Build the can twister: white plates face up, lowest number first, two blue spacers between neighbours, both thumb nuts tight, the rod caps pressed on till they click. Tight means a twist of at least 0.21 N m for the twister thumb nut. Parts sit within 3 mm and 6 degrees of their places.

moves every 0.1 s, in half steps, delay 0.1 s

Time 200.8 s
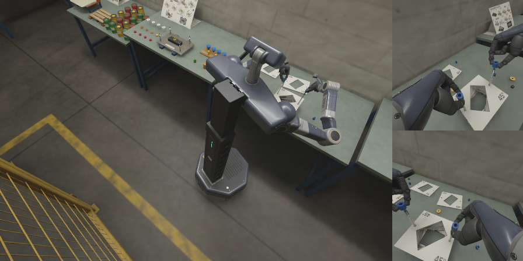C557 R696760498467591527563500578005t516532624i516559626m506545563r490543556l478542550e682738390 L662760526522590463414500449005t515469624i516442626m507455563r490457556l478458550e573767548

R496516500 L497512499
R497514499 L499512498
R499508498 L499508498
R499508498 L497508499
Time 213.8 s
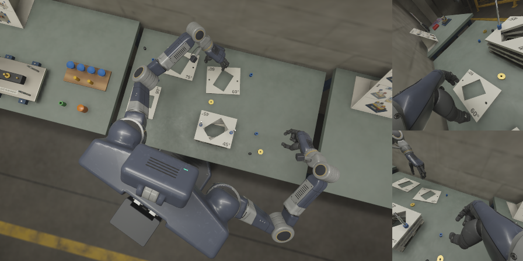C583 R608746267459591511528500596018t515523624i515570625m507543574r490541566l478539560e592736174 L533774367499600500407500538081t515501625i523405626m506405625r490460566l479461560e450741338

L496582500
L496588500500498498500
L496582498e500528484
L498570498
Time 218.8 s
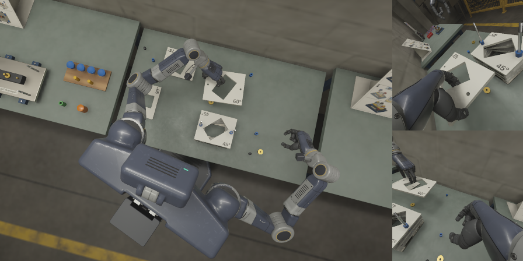C583 R608746267459591511528500596018t515523624i515570625m507543574r490541566l478539560e592736174 L528767343501600501411500545061t515492625i524418626m506414625r490459557l478459552e441750334

L483428412498508498500e504484508
L481444402498508500500e506494504
L479464394496506500500e504502500
L476482388496506498500
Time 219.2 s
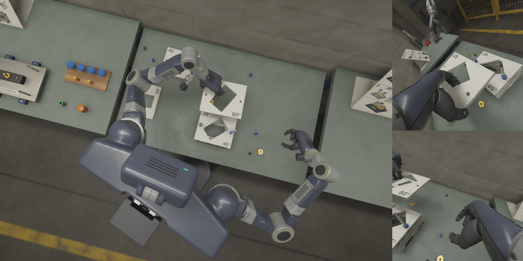C583 R608746267459591511528500596018t515523624i515570625m507543574r490541566l478539560e592736174 L525752323501600501413501550061t515492625i524418626m506414625r490457556l478459551e442746336

L479494392498506498500
L481500402498506498500
L485510426498506498500
L489524462
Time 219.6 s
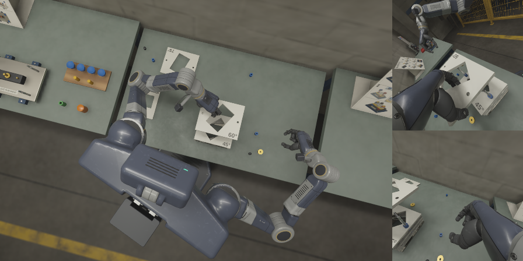C583 R608746267459591511528500596018t515523624i515570625m507543574r490541566l478539560e592736174 L520750300502600500416501554061t515492625i524418626m506414625r490457556l478459551e444749335

L494524486
L496512496
L498504500
L498502500
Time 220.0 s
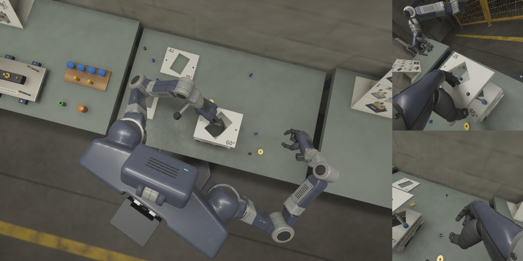C583 R608746267459591511528500596018t515523624i515570625m507543574r490541566l478539560e592736174 L519754295502600500416502555061t515492625i524418626m506414625r490457556l478459551e443753332

L498502498
hold
L496500500
hold
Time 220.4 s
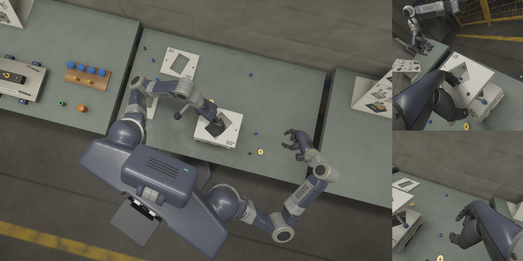C583 R608746267459591511528500596018t515523624i515570625m507543574r490541566l478539560e592736174 L519755295502600499416502555061t515492625i524418626m506414625r490457556l478459551e443753332

Lt503467494i498517497
hold
hold
L498502498498498498500
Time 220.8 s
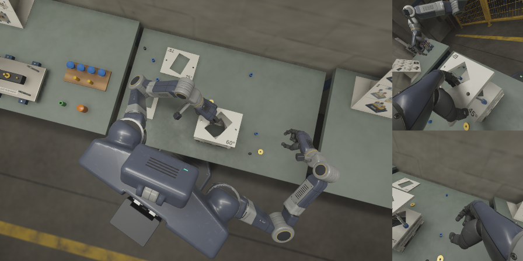C583 R608746267459591511528500596018t515523624i515570625m507543574r490541566l478539560e592736174 L519755295502600499416502555061t515492625i523418626m506414625r490457556l478459551e443753332

L498506496498496498500e492502498
L496506498e492502498
L496506500
L496508498
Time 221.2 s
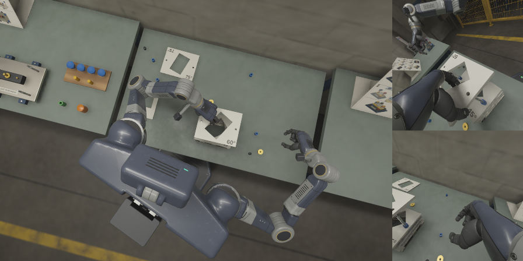C583 R608746267459591511528500596018t515523624i515570625m507543574r490541566l478539560e592736174 L519757295502600499415502553061t516492625i523418625m506415625r490457556l478459551e441754331

L498510498
hold
hold
hold
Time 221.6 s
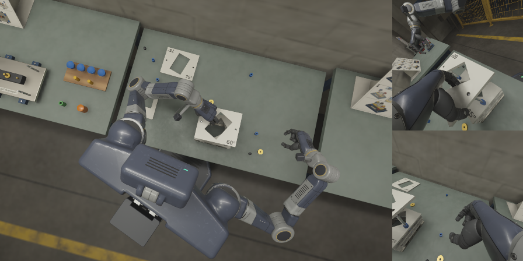C583 R608746267459591511528500596018t515523624i515570625m507543574r490541566l478539560e592736174 L519759294502600499416503553060t516492625i523418625m506415625r490457556l478459551e440756330

L496508500500502502500
L496518500
L496520500502502504500
L496518500502504504500
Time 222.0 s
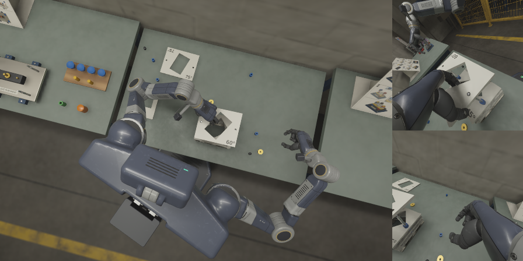C583 R608746267459591511528500596018t515523624i515570625m507543574r490541566l478539560e592736174 L519761294502600498416503554060t516492625i523419625m506415625r490457556l478459551e440757329

L498516500502502504500t500466494i499516498m500516497
L498514502
L498510500
L500502500
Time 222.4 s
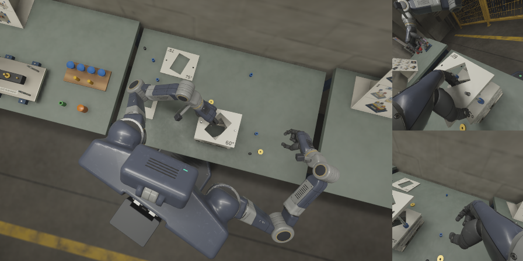C583 R608746267459591511528500596018t515523624i515570625m507543574r490541566l478539560e592736174 L519764294501600499417501555060t516492625i523418625m507415625r490457556l478459551e439759328

L500498502
L498498504
L494498504
L492498502
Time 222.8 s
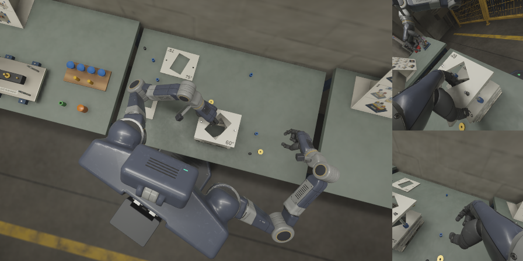C583 R608746267459591511528500596018t515523624i515570625m507543574r490541566l478539560e592736174 L520765295499600499417500555060t516492625i523418625m507415625r490457556l478459551e440758328

L494498500
L496498496
L496500498
L498500500
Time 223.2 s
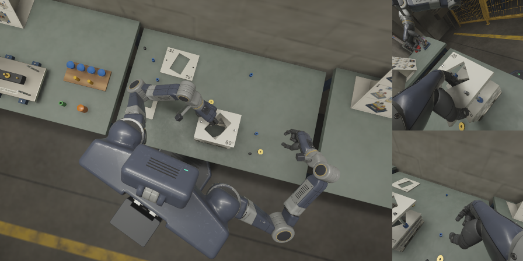C583 R608746267459591511528500596018t515523624i515570625m507543574r490541566l478539560e592736174 L519765295499600500417500555060t515491625i523418625m507415625r490457556l478459551e439758328

L498502500
L498504500
hold
hold
